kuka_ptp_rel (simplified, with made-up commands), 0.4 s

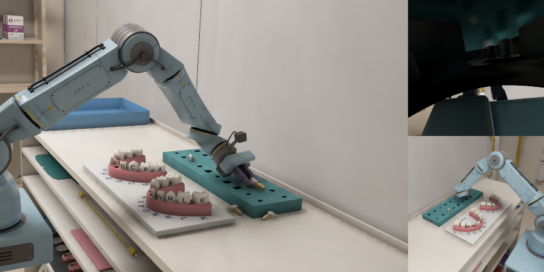R joints 11 50 15 93 -110 73 -66, 673 -161 47, 27 -79 -54, 95 33 0, 18. Torso joints 495. Base. Camera -87 -1200 471, 50 84 -23, 87 -50 6

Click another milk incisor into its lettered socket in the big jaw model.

PTP_REL {A1 0.01, A2 -0.21, A3 0.02, A4 0.02, A5 0.14, A6 0.00, A7 -0.21}
GRIP(0.0)
